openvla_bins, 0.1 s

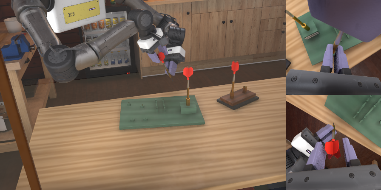R 67 -158 1185, 44 69 57, -65 68 -33, 40. L 115 -99 1249, -17 94 -28, -81 3 59, 8. Base. Camera 620, -6 -89 -46

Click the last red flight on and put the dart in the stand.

119 118 120 123 126 125 108 128 128 128 128 128 128 1 128 128 128
